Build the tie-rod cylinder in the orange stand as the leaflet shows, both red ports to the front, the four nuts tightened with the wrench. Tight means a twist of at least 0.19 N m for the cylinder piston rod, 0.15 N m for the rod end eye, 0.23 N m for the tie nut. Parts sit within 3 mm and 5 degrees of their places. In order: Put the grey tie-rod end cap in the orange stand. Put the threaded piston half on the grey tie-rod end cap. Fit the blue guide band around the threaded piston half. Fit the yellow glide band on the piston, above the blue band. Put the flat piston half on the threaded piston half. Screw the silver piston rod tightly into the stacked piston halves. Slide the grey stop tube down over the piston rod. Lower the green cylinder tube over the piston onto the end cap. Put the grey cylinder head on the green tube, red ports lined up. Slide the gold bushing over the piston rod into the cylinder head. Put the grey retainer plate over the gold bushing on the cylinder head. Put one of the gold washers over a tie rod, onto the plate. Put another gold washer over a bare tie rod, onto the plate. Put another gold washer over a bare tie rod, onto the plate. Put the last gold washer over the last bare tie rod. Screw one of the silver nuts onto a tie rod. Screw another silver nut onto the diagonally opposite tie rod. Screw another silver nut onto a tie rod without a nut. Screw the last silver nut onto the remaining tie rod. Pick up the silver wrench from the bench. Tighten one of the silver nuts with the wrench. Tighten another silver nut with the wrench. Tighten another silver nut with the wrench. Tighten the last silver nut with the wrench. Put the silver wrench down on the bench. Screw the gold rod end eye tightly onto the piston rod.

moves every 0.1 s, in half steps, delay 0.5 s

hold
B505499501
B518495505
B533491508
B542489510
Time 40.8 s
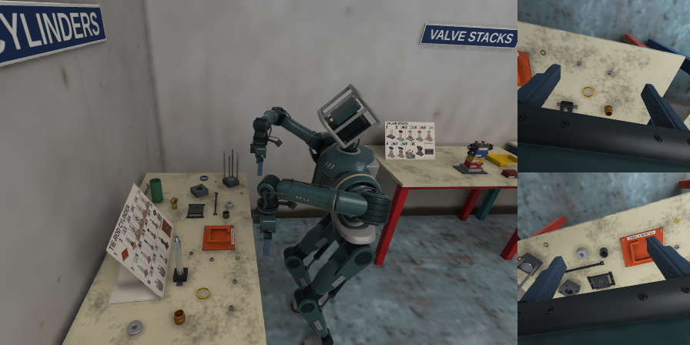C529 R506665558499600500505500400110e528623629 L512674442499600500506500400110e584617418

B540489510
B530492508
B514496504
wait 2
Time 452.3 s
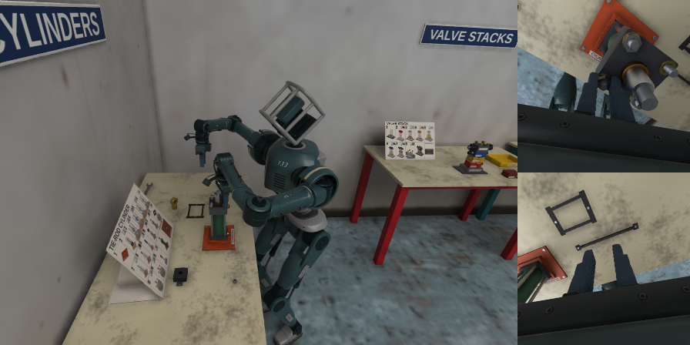C529 R432685598499600500506500600025e468648662 L470691517500600500478500598016e504650451

L500500500500566500500
L500500500500522500500
hold
L498500501500500500500
hold
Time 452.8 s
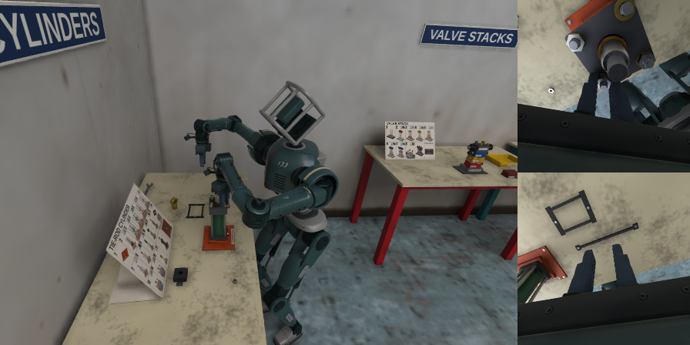C529 R432685598499600500506500600025e468648662 L470691517500600500575500566016e504652451

hold
L500500500500500500507
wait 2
L500500500
L500500500500492500500
L500500500500452500500e504490494
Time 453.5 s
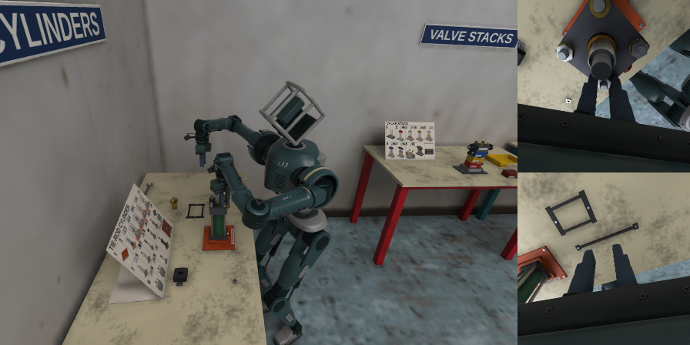C529 R432685598499600500506500600025e468648662 L470691517500600500581500558022e503652452

L500500500500408500500
L499500498500388500500
L497500499500386500500
L499500498500386500500
L500500500498386501500e503486497
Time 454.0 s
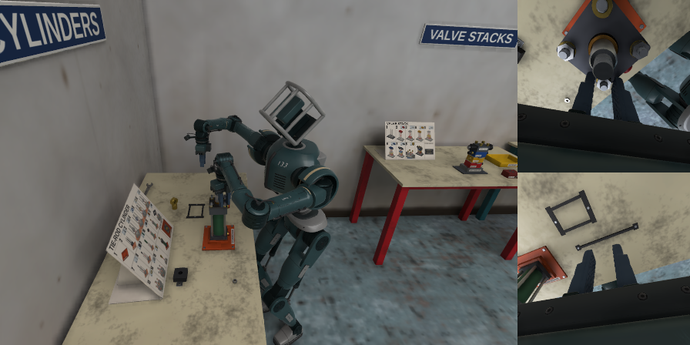C529 R432685598499600500506500600025e468648662 L470691517500600500571500570023e504651451

L502500499498384501500
L502498499500384500500
L499498498500386500500
L500500500500386500500
L500500500500386500500e501486502
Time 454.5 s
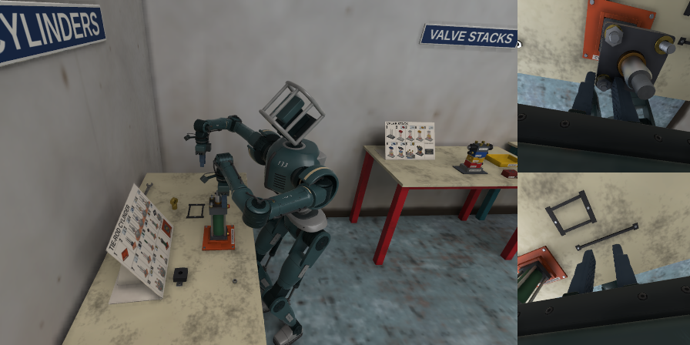C529 R432685598499600500506500600025e468648662 L470691516499600500472500596023e504649451

L502500499500386500500
L502500499500386500500
L501500502500386500500
L501500502499386498500e501484502
L503500501499384498500
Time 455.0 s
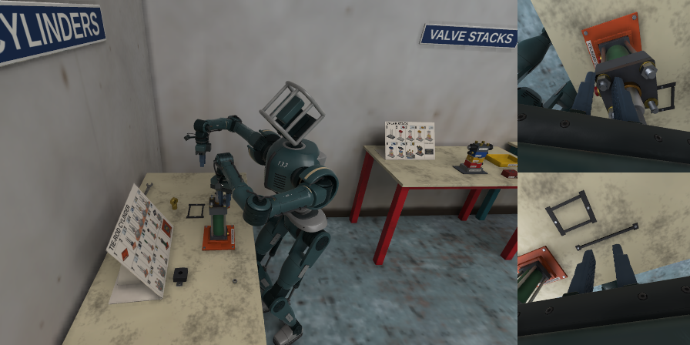C529 R432685598499600500506500600025e468648662 L470691516499600500402499520023e505647450

L500500500500384500500
L500500500500386500500
L500500500500386500500e503484501
L501500502498386501500
L501500502500386500500
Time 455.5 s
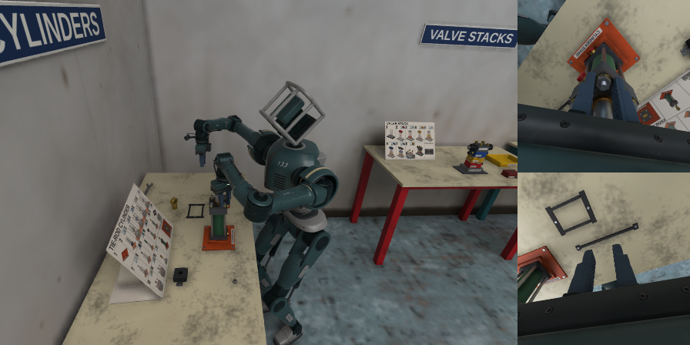C529 R432685598499600500506500600025e468648662 L470690517500600499437500422023e505643451

L501500502500386500500
L498500501500384500500e503480503
L498500501500392500500
L500500500500434500500
L500500500500478500500
